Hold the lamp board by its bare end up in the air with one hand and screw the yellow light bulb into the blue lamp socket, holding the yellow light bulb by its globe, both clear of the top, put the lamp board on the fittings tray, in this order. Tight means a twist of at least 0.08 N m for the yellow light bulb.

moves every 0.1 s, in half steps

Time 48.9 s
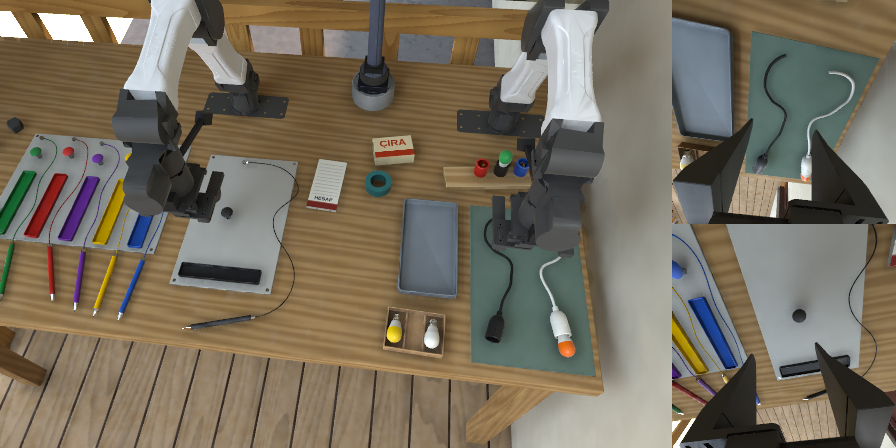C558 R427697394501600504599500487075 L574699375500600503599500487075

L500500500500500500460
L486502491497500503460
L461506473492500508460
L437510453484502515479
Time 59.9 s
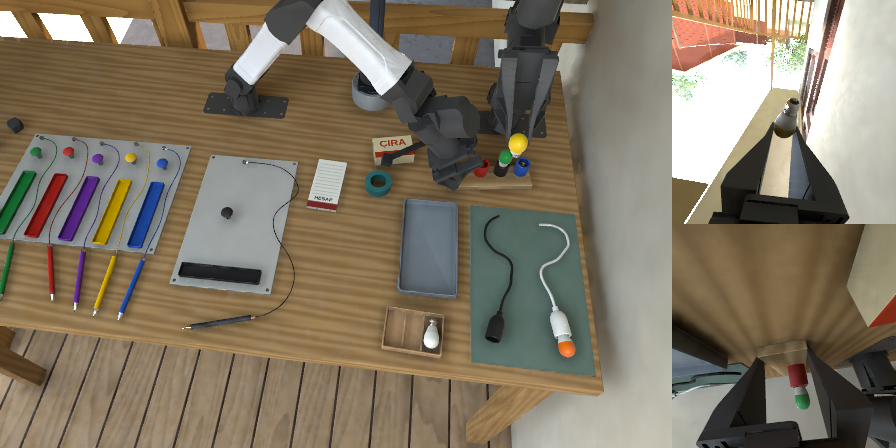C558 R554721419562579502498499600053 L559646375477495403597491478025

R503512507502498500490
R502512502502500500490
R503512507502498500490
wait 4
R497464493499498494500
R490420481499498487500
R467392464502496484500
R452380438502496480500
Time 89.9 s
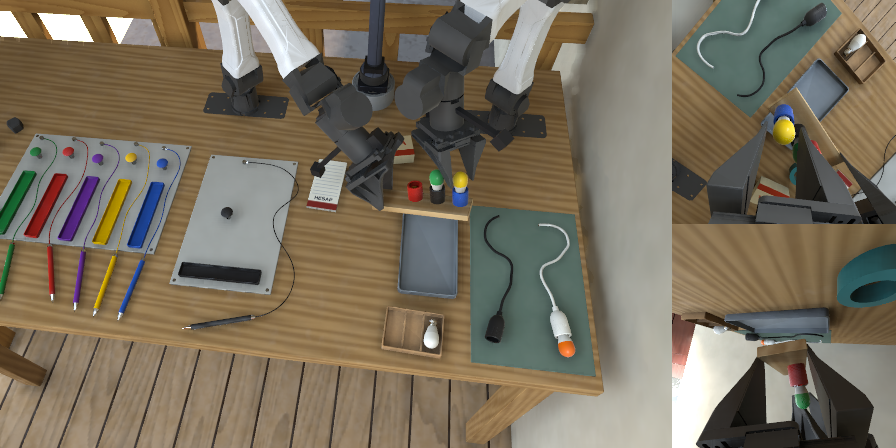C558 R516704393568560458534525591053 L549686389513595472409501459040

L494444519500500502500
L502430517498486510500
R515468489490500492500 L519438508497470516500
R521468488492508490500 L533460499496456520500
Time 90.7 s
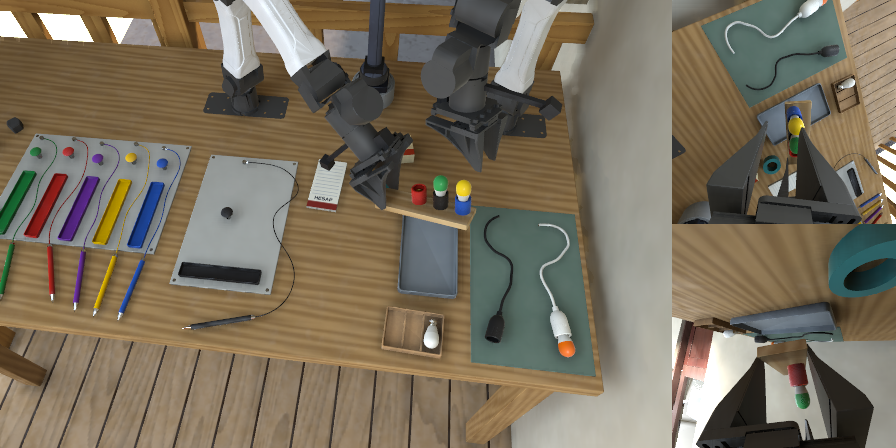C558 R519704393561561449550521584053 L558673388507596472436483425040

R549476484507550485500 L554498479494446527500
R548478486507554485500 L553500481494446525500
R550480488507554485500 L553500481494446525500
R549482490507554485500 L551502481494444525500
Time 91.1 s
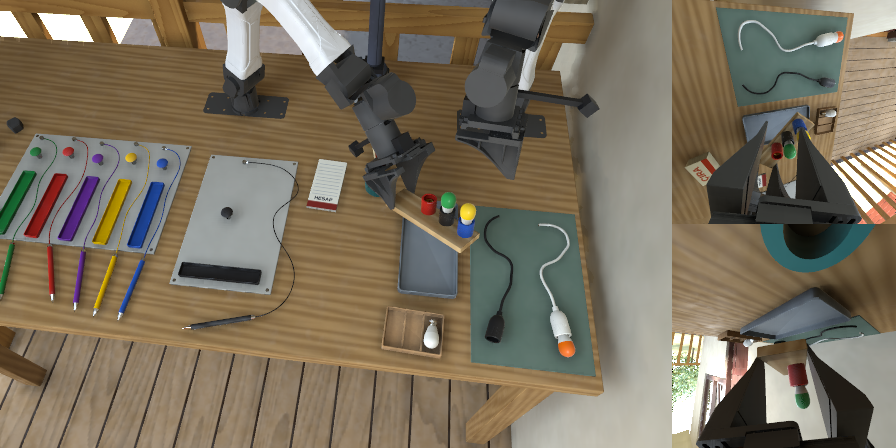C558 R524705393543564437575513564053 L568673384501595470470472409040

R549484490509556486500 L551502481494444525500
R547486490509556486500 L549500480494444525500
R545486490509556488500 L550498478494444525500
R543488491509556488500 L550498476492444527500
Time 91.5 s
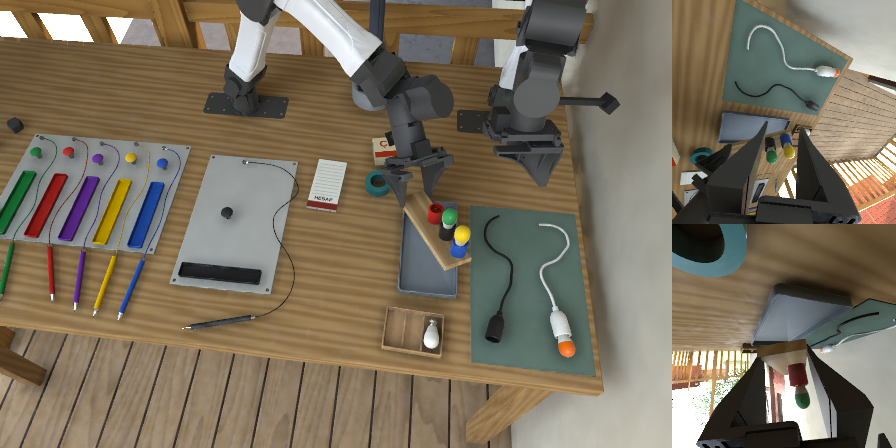C558 R531706393522570432594505535053 L578674381497594467510467406040

R543488493508556490500 L550498476492446525500
R538488494507550489500 L546500477495450523500
R534488493504544491500 L539500480495454521500
R528488494504538493500 L534500483496460520500
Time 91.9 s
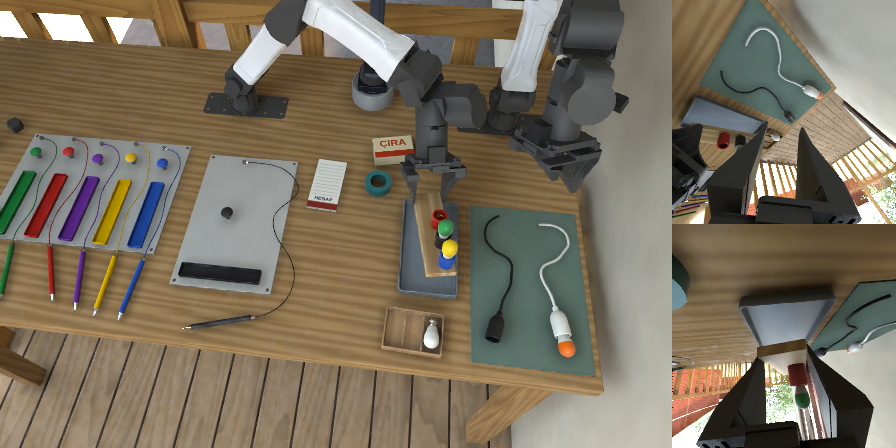C558 R536707394502576435600500504053 L586674377495592462545468417040

R526488492501532494500 L528498486497468516500
R518488492497522495500 L519498490498480510500
hold
hold
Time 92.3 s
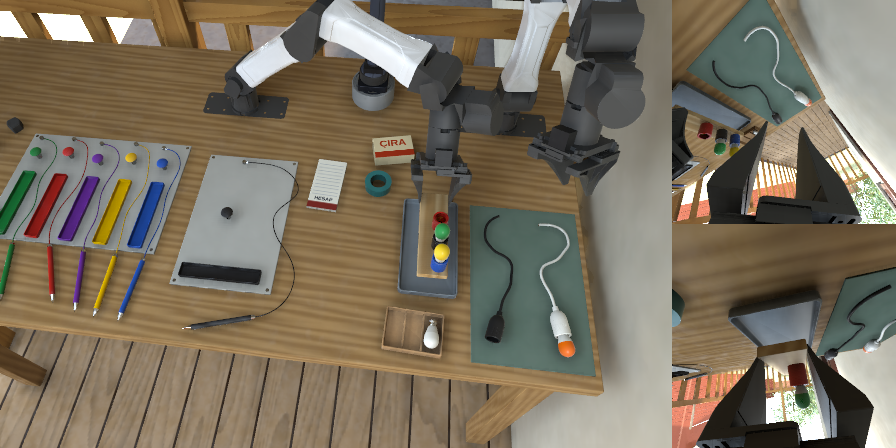C558 R539708394494578438599499489053 L590674376495592460559471425040

R507484489493502496500
hold
R510494492
R508506493495502497500
R504518493497502497500
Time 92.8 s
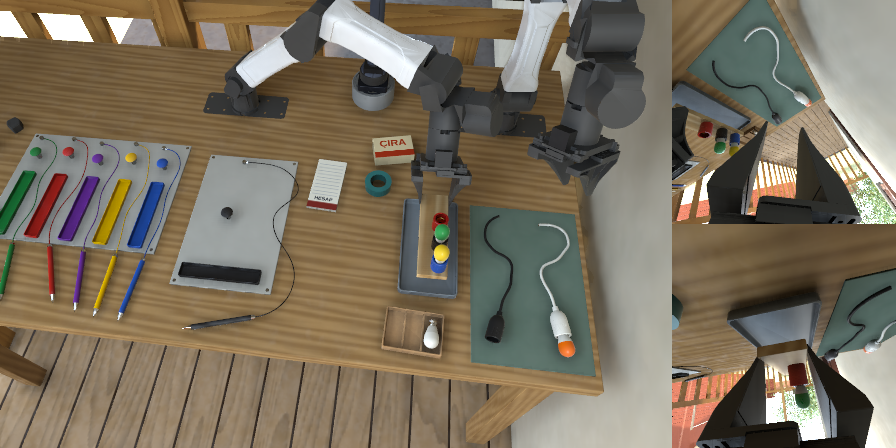C558 R539709394494578438599499488053 L590674376495592460559471425040

R501526496
R503532497498500498500
R503532497
R503524495497502497500
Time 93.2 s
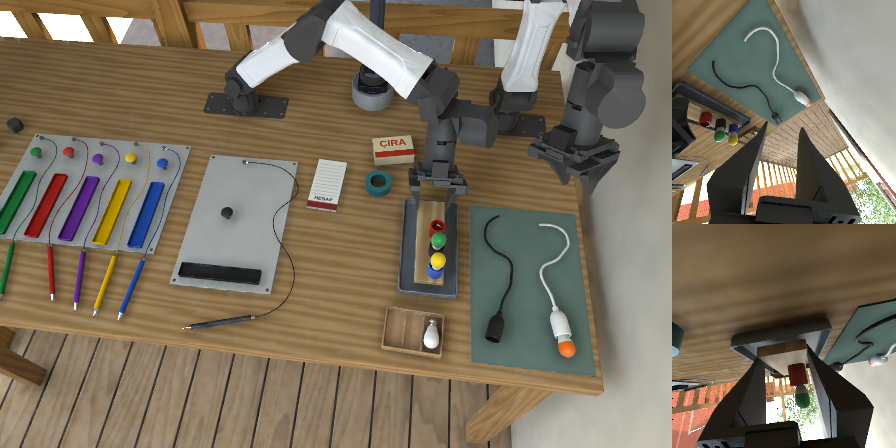C558 R538717395494580440599500489053 L590674376495592460559471425040

R502518490496502499500
R503512488
R504506491
R499506494
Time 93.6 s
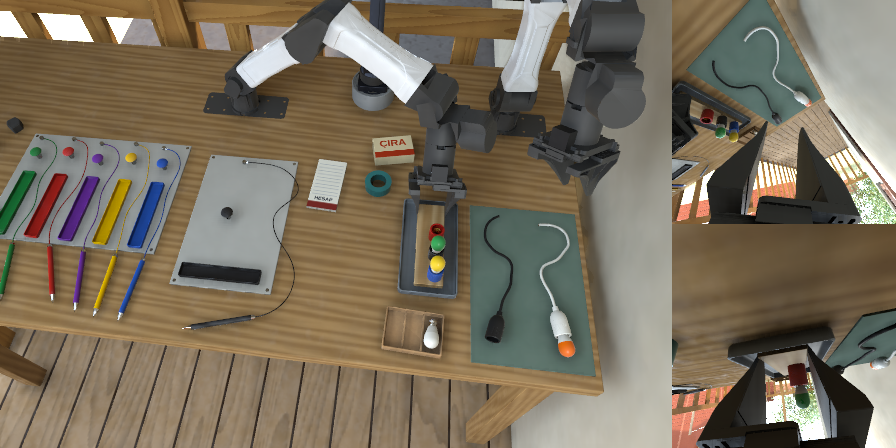C558 R539720395494579439599499489053 L590674376495592460559471425040

hold
hold
R497506497500500500515
hold
hold
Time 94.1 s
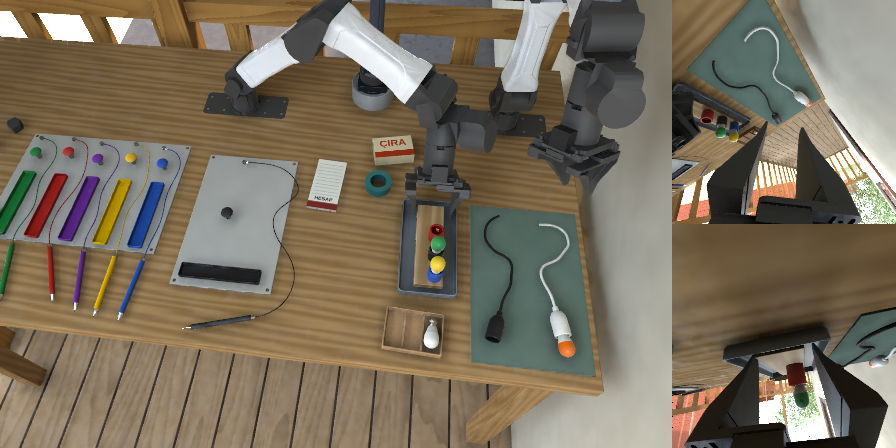C558 R539719394495579439599498489068 L590674376495592460559471425040

hold
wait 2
R495482503
R492460508
R478436507500502502500
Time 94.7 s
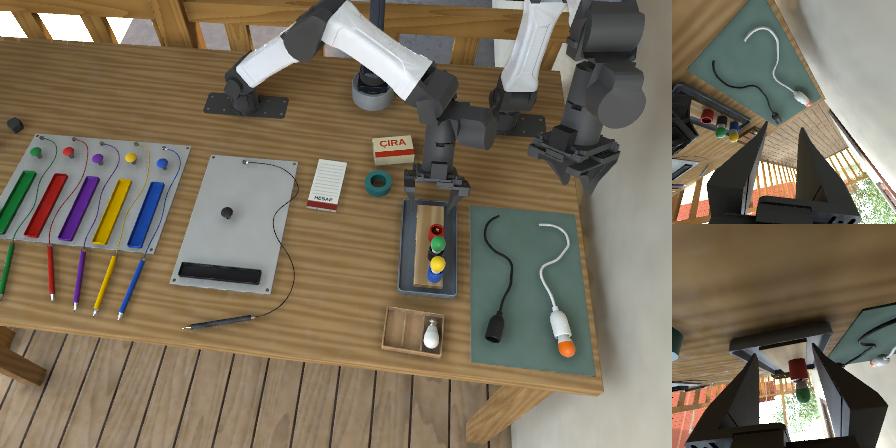C558 R538716395493579440599500489068 L590674376495592460559471425040

R465422509
R460418514
R456426515
R457444511
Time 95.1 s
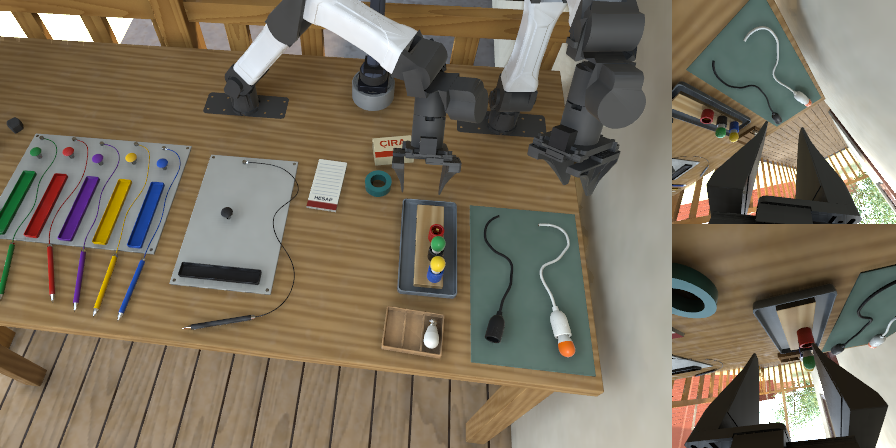C558 R531703398494579439599498488068 L590674376495592460559471425040

R461460510
R474478507
hold
R494494501
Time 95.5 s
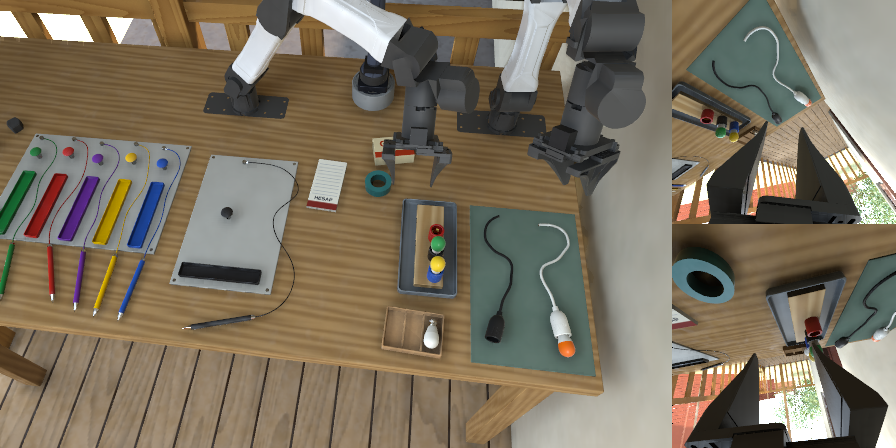C558 R527699399493579439599499488068 L590674376495592460559471425040

hold
hold
hold
hold
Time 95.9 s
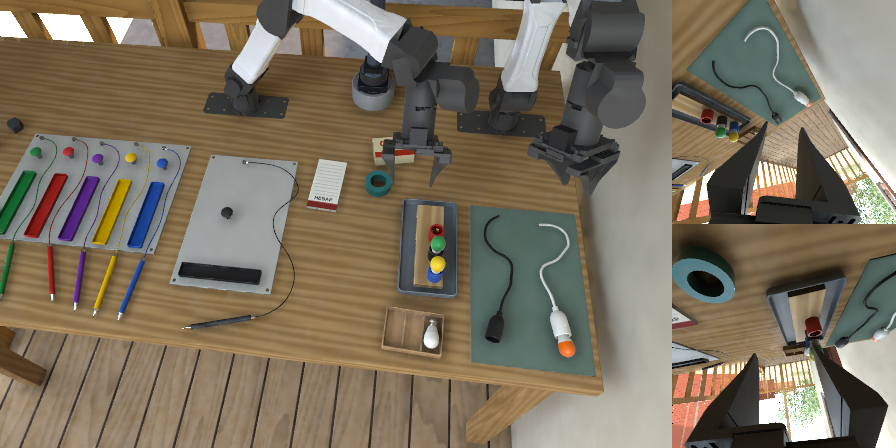C558 R527699399493579439599499488068 L590674376495592460559471425040

R496494501
hold
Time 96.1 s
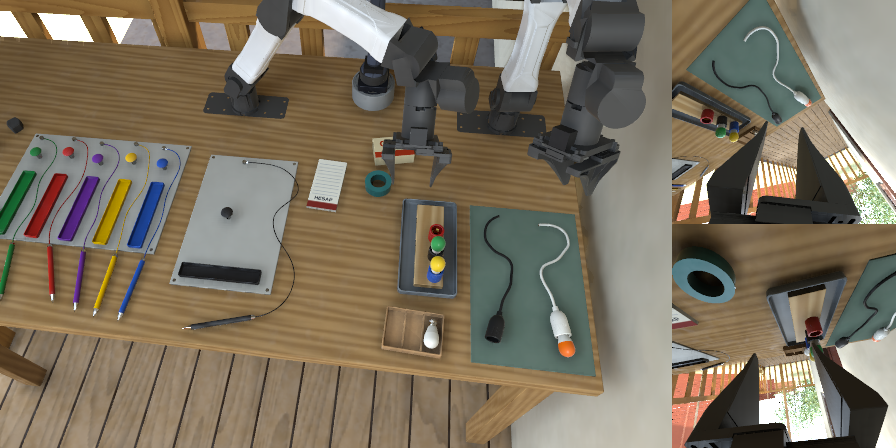C558 R527699399493579439599499488068 L590674376495592460559471425040

hold
hold
hold
hold
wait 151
done
